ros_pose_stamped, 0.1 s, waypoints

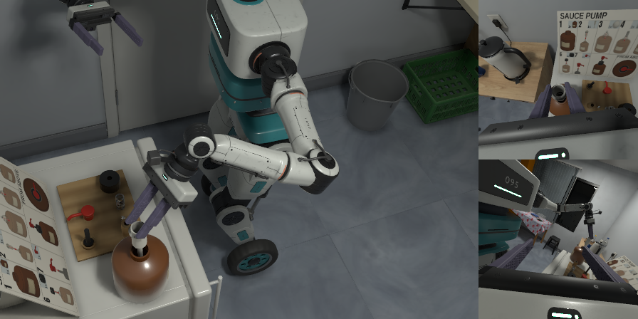R 415 -41 273, -41 91 -7, 86 41 30, 128. L 489 544 271, 58 20 -79, 32 -95 -1, 34. Base. Camera 611 1289 1522, -26 -55 -79, -95 30 10
right_pose: {position: {x: 0.4148, y: -0.0406, z: 0.2729}, orientation: {x: -0.301, y: -0.666, z: -0.452, w: 0.511}}
right_gripper: {position: 0.1280}
left_pose: {position: {x: 0.4894, y: 0.5443, z: 0.2708}, orientation: {x: -0.934, y: -0.153, z: -0.319, w: 0.055}}
left_gripper: {position: 0.0342}
base: {forward: 0.0000, left: 0.0000, turn_left: 0.000}

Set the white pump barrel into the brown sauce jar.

right_pose: {position: {x: 0.4151, y: -0.0407, z: 0.2729}, orientation: {x: -0.301, y: -0.666, z: -0.452, w: 0.511}}
left_pose: {position: {x: 0.4894, y: 0.5443, z: 0.2378}, orientation: {x: -0.932, y: -0.151, z: -0.325, w: 0.052}}
left_gripper: {position: 0.0307}
base: {forward: -0.0001, left: 0.0000, turn_left: 0.000}
